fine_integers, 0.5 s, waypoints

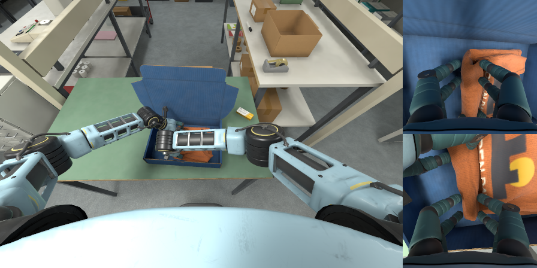R 402 132 38, 26 5 -97, -30 -94 -13, 25, tips 19 -22 130, 19 20 130, -19 21 130, -19 -21 130. L 514 125 39, 26 -36 -90, -7 -93 36, 32, tips 19 24 131, 19 -24 131, -19 -24 131, -19 25 131. Base. Head 0 60. Camera 121 2 698, 50 0 -87, 0 -100 0
40246,13202,3836,-29838,4905,-3768,2545,1852,-2192,13031,1857,1973,13022,-1857,2054,13002,-1857,-2074,12990,51389,12451,3895,27446,-322,3814,3175,1870,2417,13073,1857,-2379,13091,-1857,-2415,13086,-1857,2469,13094,0,0,0,0,10497

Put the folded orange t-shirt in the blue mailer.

40247,13590,3877,-29822,4897,-3885,790,1852,-1502,12966,1857,1062,12926,-1857,1191,12897,-1857,-1197,12881,51412,12869,3947,27453,-327,3817,3156,1870,2417,13173,1857,-2479,13091,-1857,-2415,13186,-1857,2369,13094,5,2,-3,-19,10488
